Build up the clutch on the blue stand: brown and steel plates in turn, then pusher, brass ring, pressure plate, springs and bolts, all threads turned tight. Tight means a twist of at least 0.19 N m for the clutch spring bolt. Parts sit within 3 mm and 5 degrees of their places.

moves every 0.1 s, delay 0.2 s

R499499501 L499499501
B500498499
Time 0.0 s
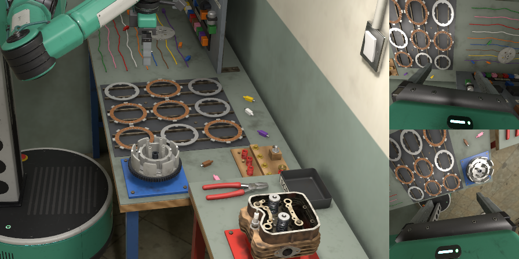C534 R479709643500600500509500400110e414681582 L495713744500600501490499599110e473670833

B502492497
B504483494
B505475492
B506467489
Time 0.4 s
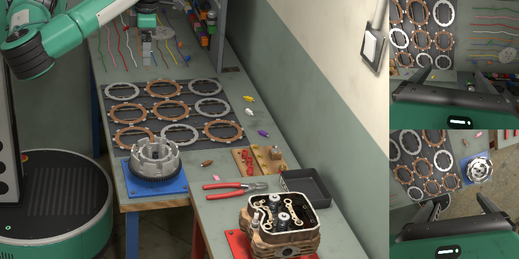C534 R479709641501600500509500400110e413681580 L496712742500600500490500600110e474670831

B508460486
B510453483
B511447481
B511442480
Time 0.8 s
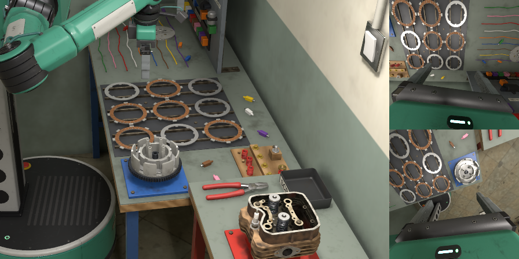C534 R480709622500600500505500400110e412681566 L500712722500600501494499600110e481670815

B512438478
B512434477
B513432476
B513430475
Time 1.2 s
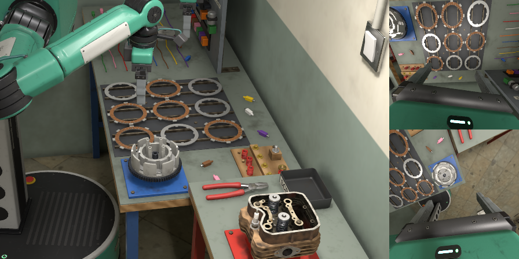C534 R480709591500600500499500400110e409681540 L507713689500600501500499600110e492670784

B513431475
B513432476
B513433477
B512436478
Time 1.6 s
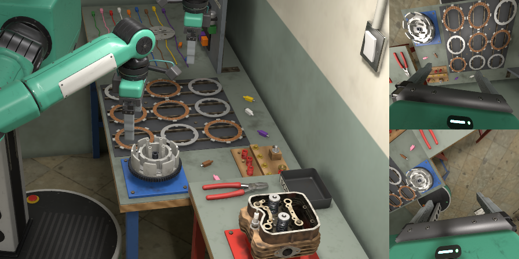C534 R477709553500600500492500400110e402681509 L511713649500600501508499600110e503670746

B511440478
B511444480
B510450482
B509456485
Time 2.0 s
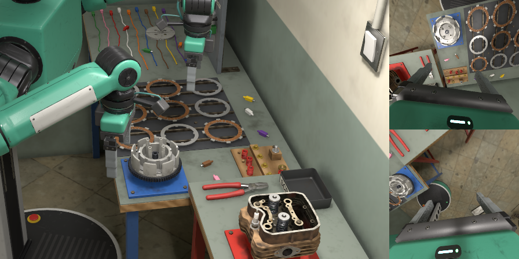C534 R471709520500600500485500401110e394680480 L512713614500600501514499599110e511670710

B507464487
B506471490
B504479492
B503487495
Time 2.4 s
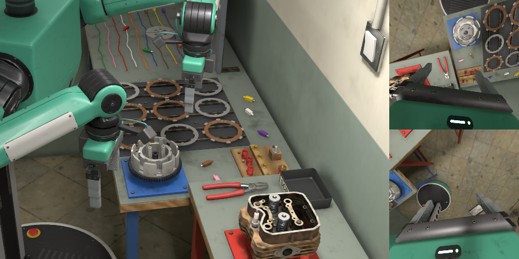C534 R467709499500600500481500402110e387680460 L511713590500600501519499598110e515670685

hold
hold
hold
hold
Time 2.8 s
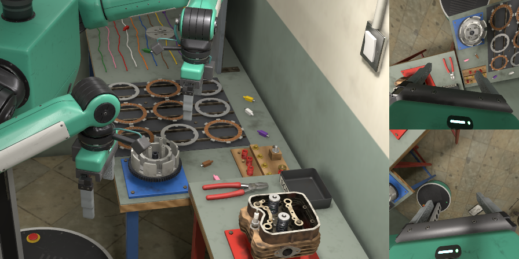C534 R466709493500600500480500402110e385680454 L511713584500600501520499598110e516670676

hold
hold
hold
hold
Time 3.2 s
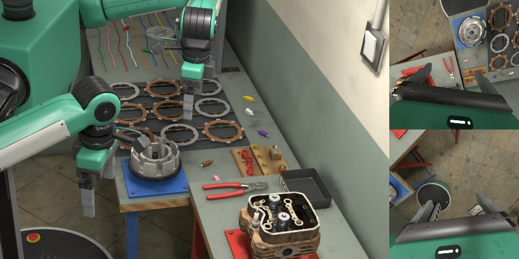C534 R466709493500600500480500402110e385681454 L511713584500600501520499598110e516670676

hold
R499498501 L499500501
R499496501e501496500 Le501499499
R499493501e500492500
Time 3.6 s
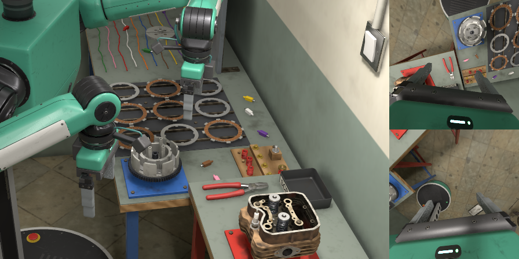C534 R466709493500600500480500402110e385680454 L511713585500600501520499598110e516670676

R499490501e501490500 Le501497499
R499488502e501489500 Le502497499
R499487502e501486500 Le502495499
R499485501e501484500 Le502493500
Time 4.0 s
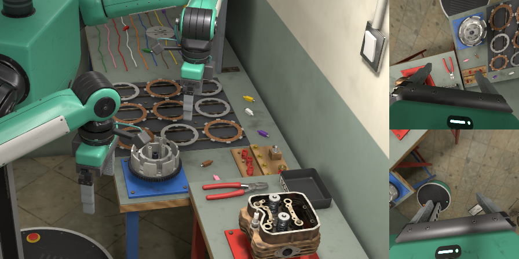C534 R466706493500600500480500402110e385678454 L511713584500600501520499598110e516669676

R499483501e501483500 Le502493500
R499482501e501481500 Le502493500
R499480501e501479500 Le502492499
R499478502e501478500 Le502491499
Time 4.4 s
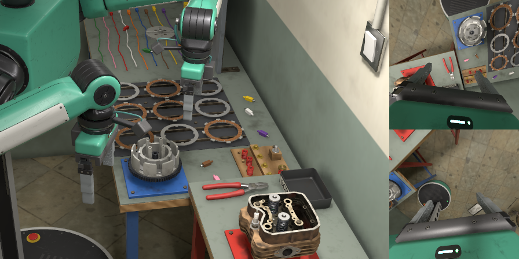C534 R466700493500600500480500402110e385672454 L511713584500600501520499598110e517666676

R499478502e502478500 Le502491499
R499477501e502478500 Le502491499
R499477501e501477500 Le502491499
R499476501e501476500 Le502491499
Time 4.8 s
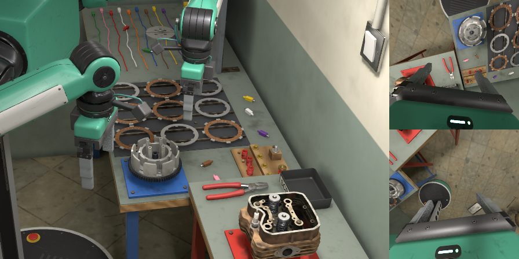C534 R466691493500600500480500402110e385663454 L511713584500600501520499598110e518662676

R499476502e501476500 Le502490499
R499477502e501476500 Le501490499
R499478501e501478500 Le501491499
R499478501e501478500 Le501491498
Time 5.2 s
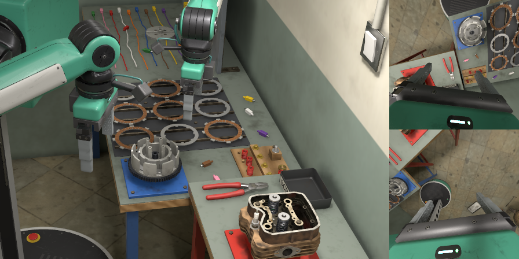C534 R466681493500600500480500402110e385654454 L511713584500600501520499598110e519658677

R499479501e501478500 L499499501e501491498
R499480502e501478500 Le501491498
R499482502e501481500 L499499501e501492498
R499484502e501483500 Le500493498
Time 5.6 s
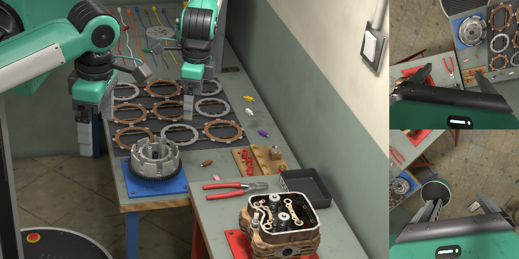C534 R466672493500600500480500402110e385645454 L511713584500600501520499598110e519653676

R499486501e501485500 Le500494499
R499487501e501487500
R499489502e501489500 L499498501
R499491502e501492500
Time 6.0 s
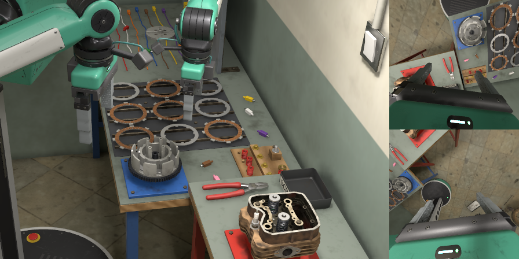C534 R466666493500600500480500402110e385638454 L511713584500600501520499598110e519650676

R499494501e501494500
R499496501
hold
hold
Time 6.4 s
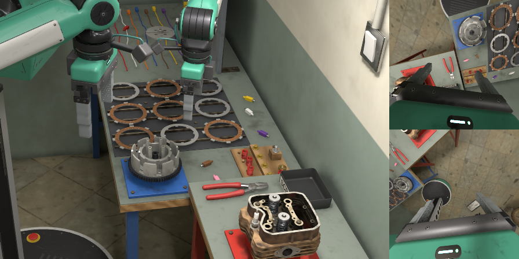C534 R466663493500600500480500402110e385635454 L511713584500600501520499598110e519648676

hold
L496503507500495500500
L493509513500490500500
L489514519500485500500
L487517522500482500500
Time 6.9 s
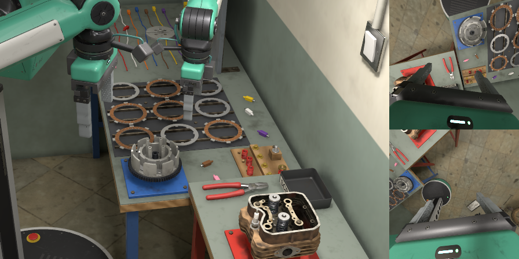C534 R466663493500600500480500402110e385634454 L511713585500600501517499599110e519649677

R499499502 L486519524500481500500
L487519523500481500460
L486519523500481500460
L486518523500481500466
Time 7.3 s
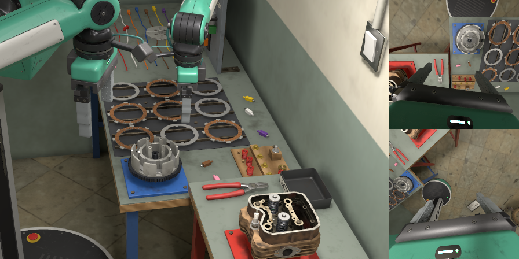C534 R466663493500600500480500402110e385634454 L505721593500600501492499600110e519653684

L486519524500480500500
L487519523499481500500
L486518523500481500500
L486519524500481500500
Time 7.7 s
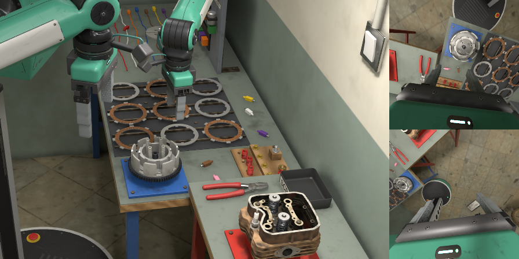C534 R466663493500600500480500402110e385634454 L500729603500600501464499593064e517658692

L486519523500481500500
L486519523500481500500
L486519523500480500500
L487518523500481500500
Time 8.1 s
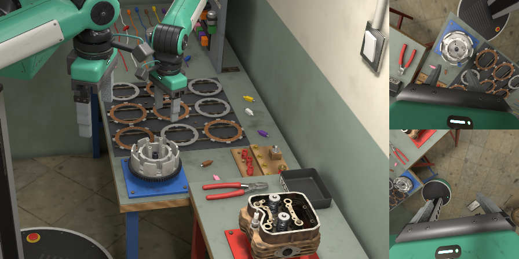C534 R466663493500600500480500402110e385634454 L494738612500600500439500579064e515664701

L487518523500481500500e491513519
L486519524500481500500e490513520
L486519524500481500500e488515521
L486519523500481500500e487516521
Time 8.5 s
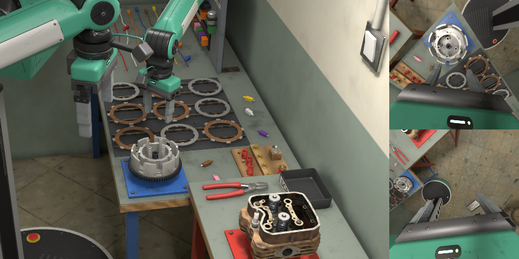C534 R466663493500600500480500402110e385634454 L488746622500600500419500558064e511671709

L486519523500481500500e486515521
L486520523500480500500e485515522
L486519523500480500500e484514522
L487519523500481500500
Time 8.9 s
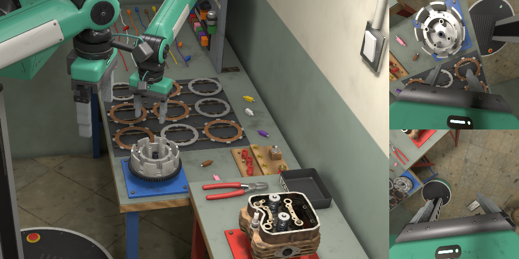C534 R466663493500600500480500402110e385634454 L482755631500600500406500533064e505678718

L487519523500481500500
L486520524500481500500
L486519523500481500500
L488519521500483500500
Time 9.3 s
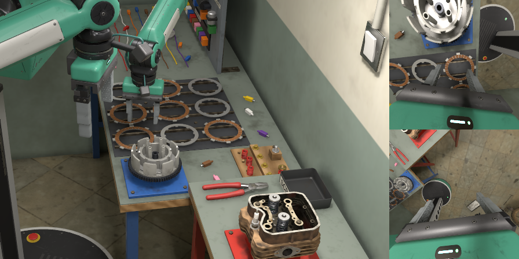C534 R466663493500600500480500402110e385634454 L476763641500600500400500504064e497684727

L492520514500488500500
L496519507
L498513502
L500506501
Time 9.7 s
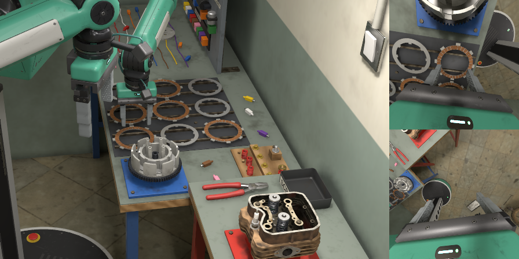C534 R466663493500600500480500402110e385634454 L471772649500600500402500480064e489688735

hold
hold
hold
hold
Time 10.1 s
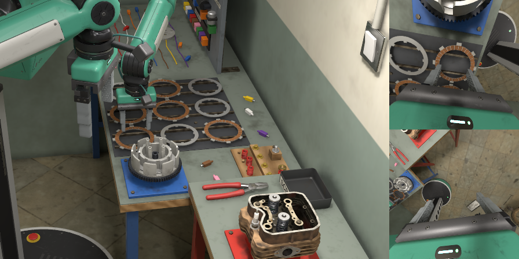C534 R466663493500600500480500402110e385634454 L471776649500600500402500479064e488690735

hold
L498499501
hold
hold
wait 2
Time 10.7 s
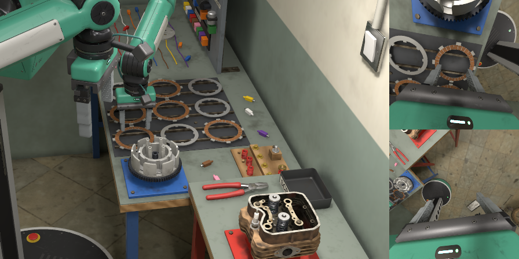C534 R466663493500600500480500402110e385634454 L471775649500600500402500479064e488690735

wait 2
L499505501499499499500
L498511501499498499500e499504499
L498514501e500505497
L499514501e500505497
L499513501
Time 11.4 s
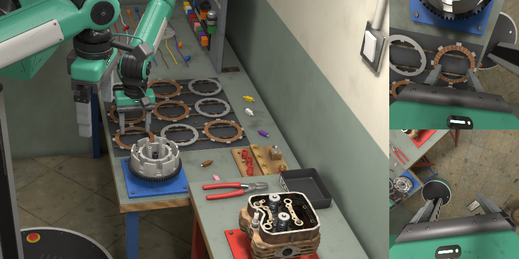C534 R466663493500600500480500402110e385634454 L470778649500600500403500478064e488691735

L499512501
L500508500
L500504500500500500512
hold
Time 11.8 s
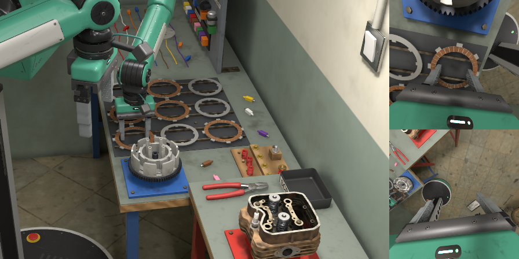C534 R466663493500600500480500402110e385634454 L470784650500600500403500478064e487693734

L499500501
hold
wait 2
L499492501
L500481499
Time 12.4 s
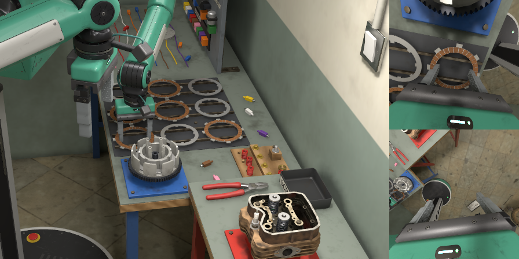C534 R466663493500600500480500402110e385634454 L471785649500600500403500478073e487694733

L503467492
L506456484e515485492
L508452478e520485484
L511454473e523486478
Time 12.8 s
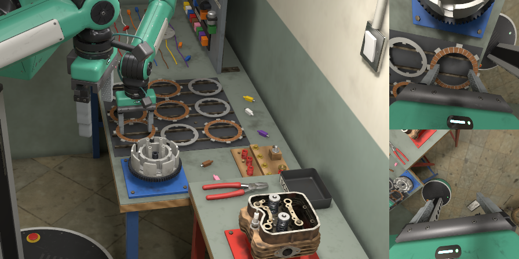C534 R466663493500600500480500402110e385634454 L471775647500600500403500478073e489691734

L513461465e526490469
L516469459
L519480454
L520489451
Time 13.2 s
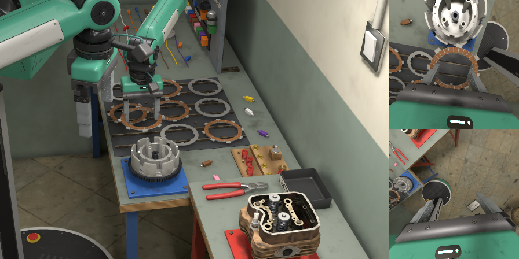C534 R466663493500600500480500402110e385634454 L477757634500600500403500478073e498686725

L518494453
L516496458
L511499472
L506503486
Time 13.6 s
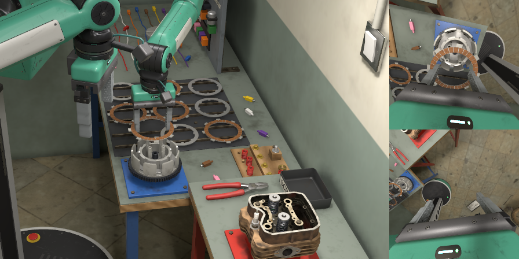C534 R466663493500600500480500402110e385634454 L486752614500600500403500478073e507686705

L502504497
L500503501
hold
L499501501
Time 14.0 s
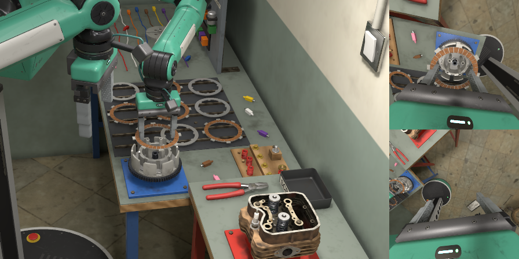C534 R466663493500600500480500402110e385634454 L489753608500600500403500478073e509687697

hold
hold
hold
hold
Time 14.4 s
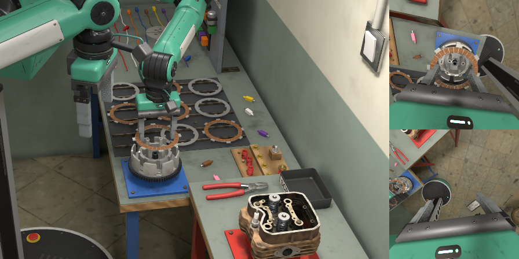C534 R466663493500600500480500402110e385634454 L489754607501600500403500478073e509688697

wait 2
L498504502
L496509503500501501500
L497512502
L498512501e499503499
L499511501
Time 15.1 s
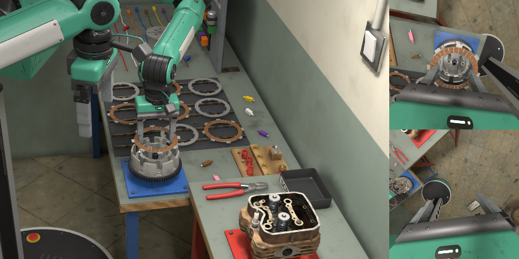C534 R466663493500600500480500402110e385634454 L488757608500600500402500478073e509689698

L500511501
L499512501
L499511501
L499507501
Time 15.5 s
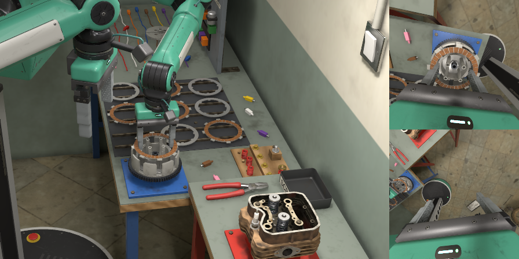C534 R466663493500600500480500402110e385634454 L488762608500600500402500478073e508691697

L499503501
hold
hold
L500499501500500500490
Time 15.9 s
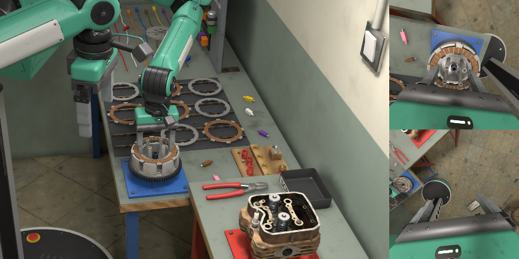C534 R466663493500600500480500402110e385634454 L488765608500600500402500479073e507692697

L500499501500500500490
L499499501499500500490
L499500501499500500493
hold
hold
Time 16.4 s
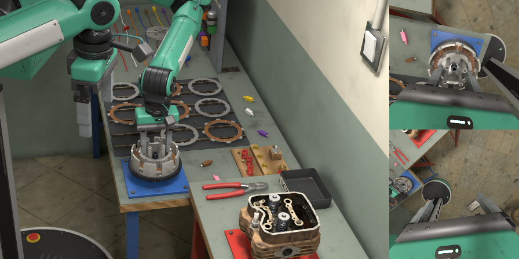C534 R466663493500600500480500402110e385634454 L488765608499600500402499479055e507692697

hold
hold
L499491501
L499482501
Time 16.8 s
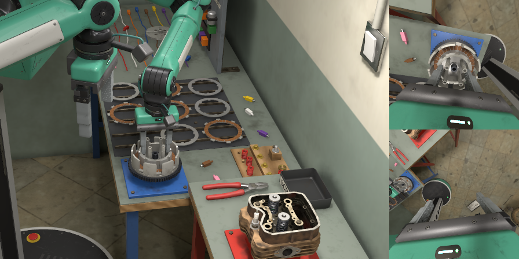C534 R466663493500600500480500402110e385634454 L488765608499600499402499478056e507692697

L501473503
L502469508
L507477521
L511491535
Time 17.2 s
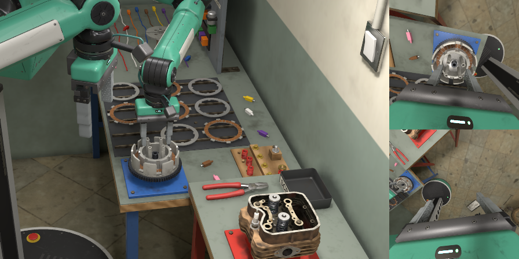C534 R466663493500600500480500402110e385634454 L488757609500600499402499478056e508689698

L516502546
L517509550e485487548
L517517549e482490544
L517522547e480493540
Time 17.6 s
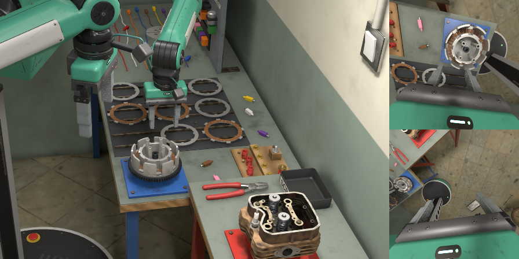C534 R466663493500600500480500402110e385634454 L494754624499600499402499478056e505684712

L516525546
L516525545500500499500
L515524541
L512522535
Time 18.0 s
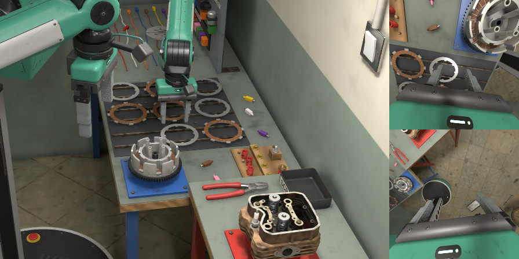C534 R466663493500600500480500402110e385635454 L500763644499600499402499479056e497680731

L507519521
L503517509
L500512501
L499506500
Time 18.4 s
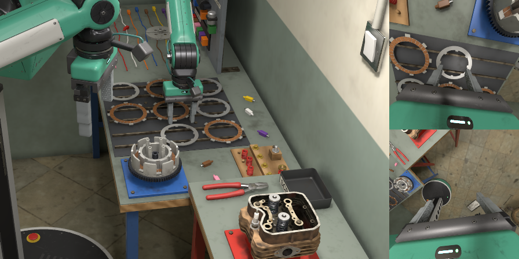C534 R466663493500600500480500402110e385635454 L505773656500600499402499479056e489680740

hold
hold
hold
hold
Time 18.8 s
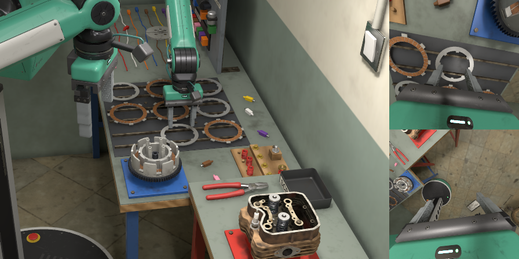C534 R466663493500600500480500402110e385635454 L505775656500600499402500479056e489681739

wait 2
L498505502
L497511504501500500500
L497514504
L499514501e502504496
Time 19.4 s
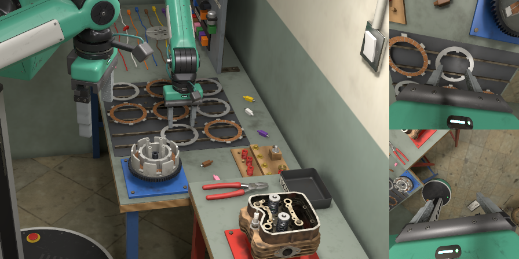C534 R466663493500600500480500402110e385635454 L505776657500600499402500479056e489682739

L499514500e503504494
L499513500
L499509501
L500504501500500500513
